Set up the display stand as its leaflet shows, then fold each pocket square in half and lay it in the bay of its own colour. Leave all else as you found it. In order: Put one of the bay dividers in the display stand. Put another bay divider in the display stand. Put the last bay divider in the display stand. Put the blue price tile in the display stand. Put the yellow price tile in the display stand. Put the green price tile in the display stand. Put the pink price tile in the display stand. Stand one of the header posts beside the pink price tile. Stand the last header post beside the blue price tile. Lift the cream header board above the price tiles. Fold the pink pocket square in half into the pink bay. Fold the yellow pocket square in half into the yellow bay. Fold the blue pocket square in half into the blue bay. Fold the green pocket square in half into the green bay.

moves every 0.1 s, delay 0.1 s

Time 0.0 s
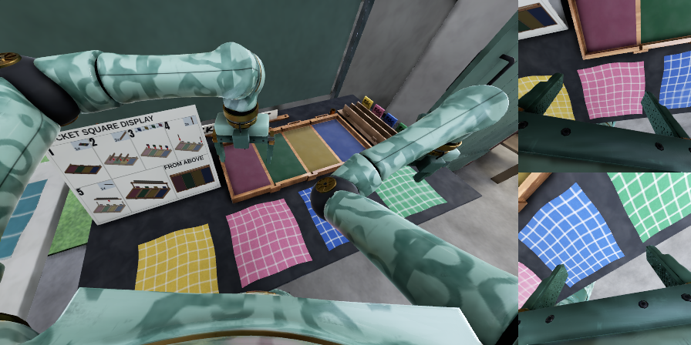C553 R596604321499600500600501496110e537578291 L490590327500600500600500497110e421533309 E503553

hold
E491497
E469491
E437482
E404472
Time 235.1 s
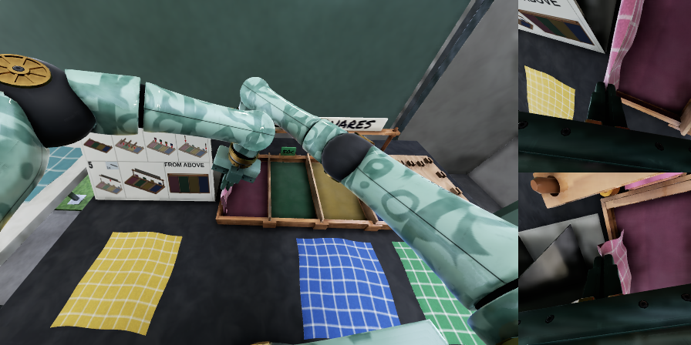C547 R475602370458591502591542496002e541556311 L473602329458591502590542496002e439523296 E492547

hold
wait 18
R500500499 L500500499
R500501499 L500501499
R500503499 L500503499
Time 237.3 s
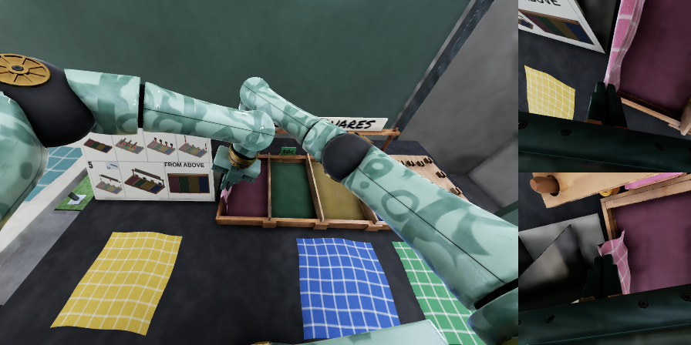C547 R475602370458591502591542496002e541556311 L474602329458591502591542496002e439523296 E492547

R500505499 L500505499
R501506499 L501506499
R502506500 L502507499
R505506500 L505507499500500499500
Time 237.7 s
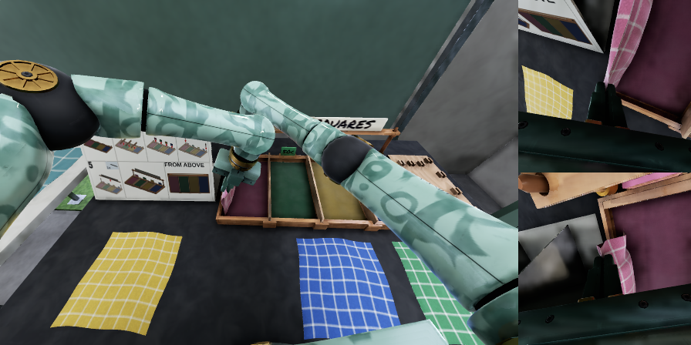C547 R476604370458591502591542496002e542557310 L474604329458591502590542496002e440524296 E492547

R508506499500500499500 L508506499500500498500
R510506499500500498500 L511505499500500498500
R511505499500500498500 L512506499500500498500
R511505499500500498500 L511506499500500498500
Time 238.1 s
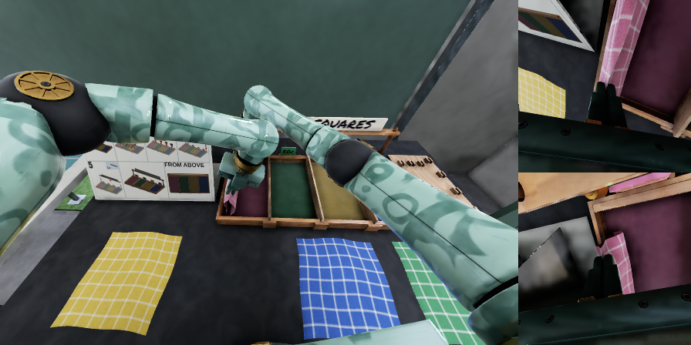C547 R479607370460591502591540496002e544559311 L477607329460592502591540496002e442526296 E492547

R511506499500500498500 L510506499500500498500
R510507499499500498500 L510506499500500498500
R510507500499500498500 L510507499500500498500
R510507500500500498500 L510507500500500498500
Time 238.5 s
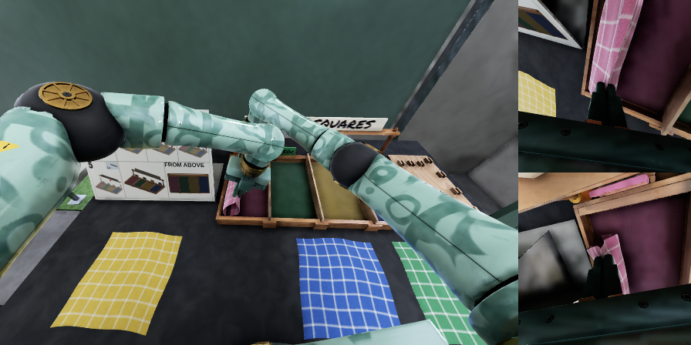C547 R483610369462593502592538496002e547561311 L481610329462593501592538496002e444529297 E492547

R510507499500500498500 L510507500500500497500
R509507499500500497500 L510508498
R509508499500500497500 L509508498501500497500
R509508499500500497500 L509508499501500497500
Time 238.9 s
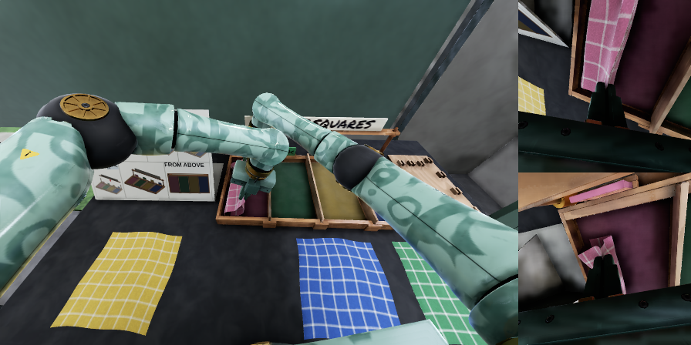C547 R488614369466594501594534496002e549562311 L486614329466594501594534496002e447533297 E492547

R509508499500500497500 L509508499500500497500
R509508499500500497500 L509508499499500497500
R509509500500500497500 L509508500500500497500
R508508500500500497500 L509509500500500496500
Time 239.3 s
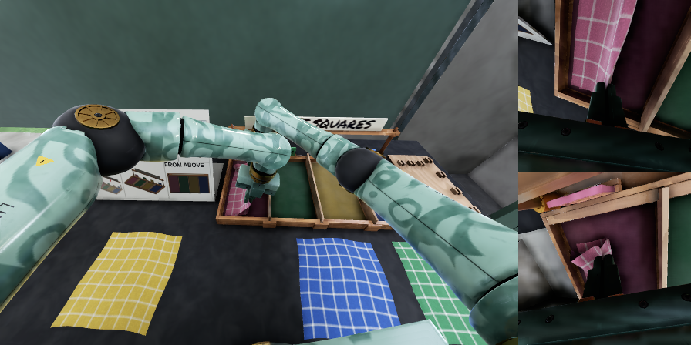C547 R492618369470595501595530496002e551564310 L490618329470595501595530496002e448536297 E492547

R508508499500500497500 L508509499500500496500
R508509499500500496500 L508509499500500497500
R508509499500500496500 L508509499500500497500
R508508499 L508507499500500497500
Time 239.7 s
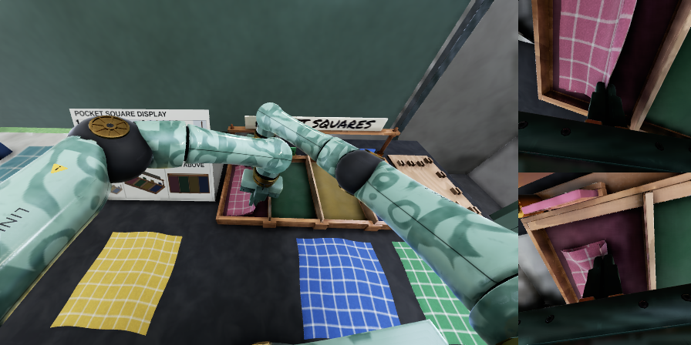C547 R495622369475597501597525496002e551565310 L493621329474597501597526496002e449540297 E492547

R507507500500500498500 L507506499500500497500
R506505500 L506505499
R504503499 L504504499
R503502499 L503503499
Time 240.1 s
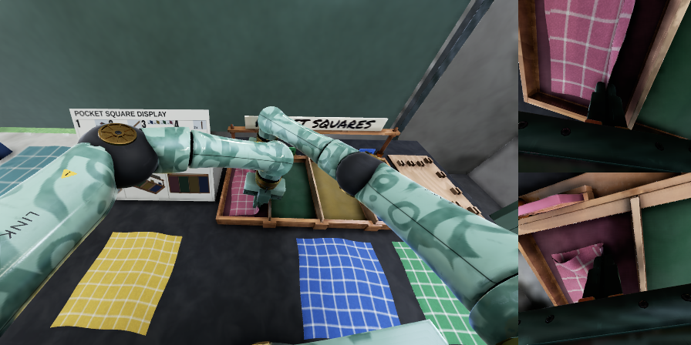C547 R498625369478597501597522496002e551566310 L496624328478598501597522496002e450542297 E492547

R502502500
hold
R500501499
hold
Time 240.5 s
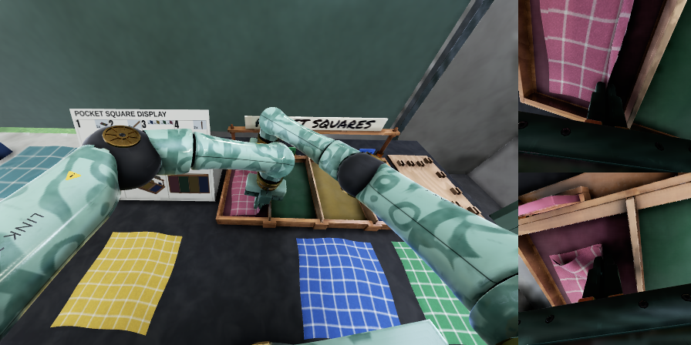C547 R499625369478597501597523496002e552566310 L497625328478598501597522496002e451543297 E492547

hold
R500499500 L500498500
R500498500500500500517 L500497500500500500517
R500498499 L500497500
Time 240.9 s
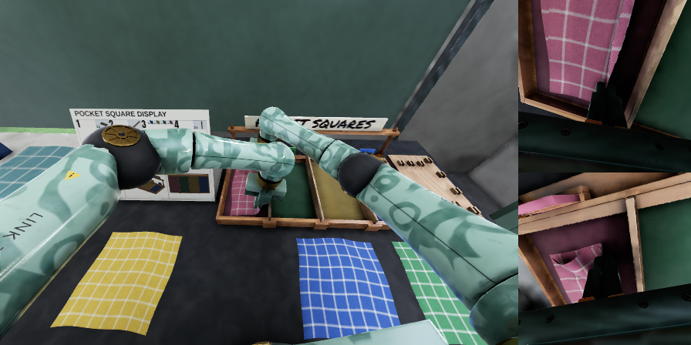C547 R499625369478597501597523496002e552566310 L497625328478598501597522496002e451543297 E492547

R500498499 L500498499
L500498499
R500497500 L500497499
R500495500 L501495499
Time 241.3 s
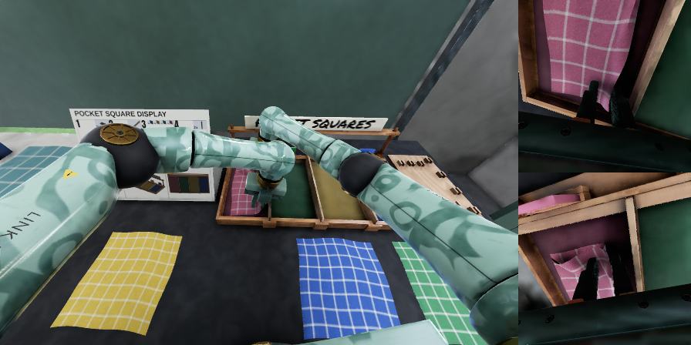C547 R499625369478597501597522496019e553566310 L497624328478598501597522496019e451542297 E492547

R501492499 L502493499
R503490499 L502490500
R504488499 L503488500
R503486499 L503486499
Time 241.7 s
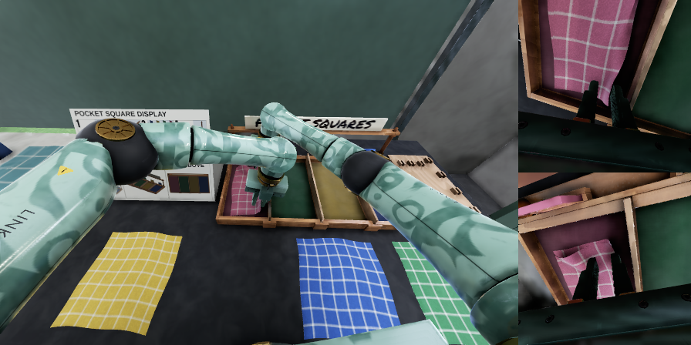C547 R500622369478597501597522496019e554565310 L498621328478598501597522496019e451541297 E492547

R503484499 L503484499
R503478500500500497500 L502478500500500498500
R502472499500500495500 L502473499500500495500
R500471497500500494500 L500472497500500494500
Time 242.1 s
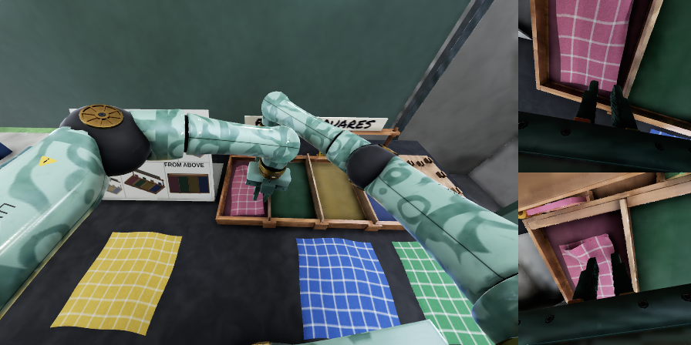C547 R501614369479598501598521496019e556563311 L499614328479598501598521496019e450536297 E492547

R499474495500500493511 L499474494499500494511
R498478491500500494500 L498478491499500495500
R496482487500500495510 L496482487500500495520
R494487482499500497500 L494487482500500496500
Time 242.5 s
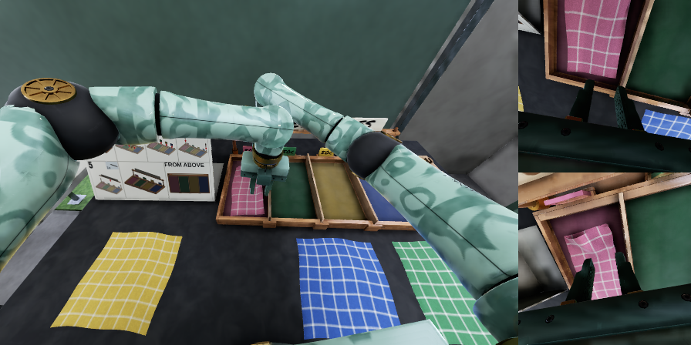C547 R501602366489599501599511496040e555556313 L499602325489599501599511495040e443529297 E492547

R492491478499500498510 L492491478499500498510
R491495475500500498500 L491495475499499498500
R490497473500500498500 L490497473
R489499471499499498500 L489498472500500498500
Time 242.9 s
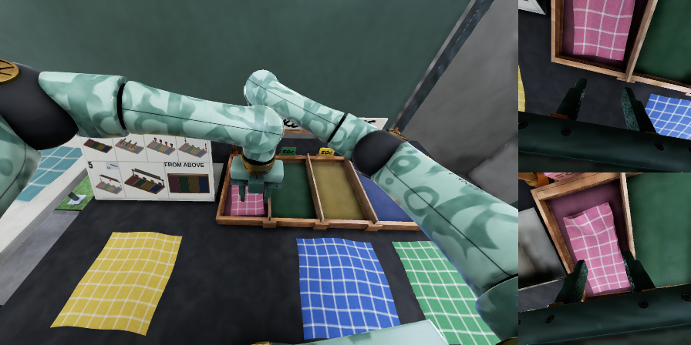C547 R497599358492600501600508496050e557555313 L496599317493600501600507496050e434524296 E492547

R489498471499499498500 L489499471499500498500
R489498471500500498500 L489499471499499498500
R489499471500500498500 L489498471499499498500
R489499471499499498500 L489498471500500498500e485498496
